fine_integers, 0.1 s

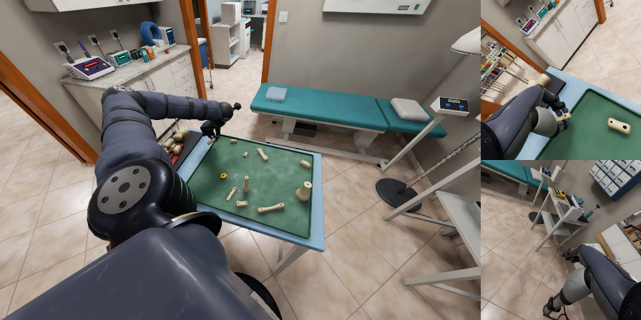R 383 -492 285, 0 0 -100, 99 -17 0, 96, tips 15 -12 123, 21 106 124, 4 106 125, -13 107 122, -28 104 102. L 398 631 68, 1 0 -100, 18 -98 0, 9, tips 15 -33 125, 24 -57 126, 6 -58 125, -10 -40 60, -20 -39 56. Base. Head 51 48. Camera 100 61 590, 43 52 -74, 77 -63 0
38293,-49222,28476,-24021,-20226,-50,9600,1494,-1205,12306,2111,10566,12424,395,10633,12532,-1254,10669,12162,-2815,10436,10223,39773,63131,6757,-31290,-2763,-84,884,1459,-3329,12452,2365,-5665,12600,650,-5761,12524,-962,-4005,6036,-2023,-3895,5575,0,0,0,8838,8307

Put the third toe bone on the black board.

38253,-49228,28468,-24005,-20246,-73,9600,1492,-1200,12307,2112,10562,12425,393,10631,12533,-1256,10666,12164,-2816,10434,10224,36458,62236,7745,-31405,935,-83,0,1563,-4106,12250,2291,-5299,12485,615,-5525,12408,-981,-4019,5978,-1945,-3898,5623,4,-4,2,8821,8308
